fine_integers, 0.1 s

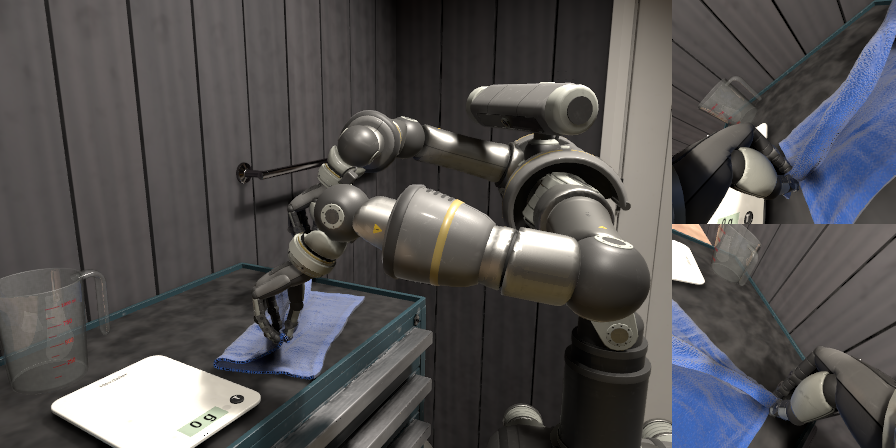R 610 222 1079, 1 0 -100, 99 10 1, 1, tips 11 30 105, 16 44 106, 3 44 106, -11 38 103, -23 40 92. L 566 488 1025, 0 0 -100, -100 5 0, 0, tips 11 -30 106, 14 -44 106, 2 -43 106, -10 -39 102, -23 -40 92. Camera 308 1177 1353, 24 -94 -23, -97 -24 -2
60993,22189,107859,21059,23289,88,135,1134,2983,10549,1620,4391,10594,305,4365,10593,-1051,3817,10260,-2287,4020,9205,56595,48809,102505,21673,-22714,-8,48,1105,-3041,10557,1450,-4441,10593,234,-4257,10556,-1047,-3866,10248,-2313,-4018,9195

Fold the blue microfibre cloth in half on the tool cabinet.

58293,21334,105959,21857,22539,87,0,1462,4968,9858,1624,3171,10173,369,3742,10269,-1047,3888,10254,-2271,4052,9202,56907,48832,103805,21870,-22524,-8,0,1436,-5098,9762,1612,-3115,10087,342,-3700,10273,-1046,-3930,10244,-2318,-4085,9193
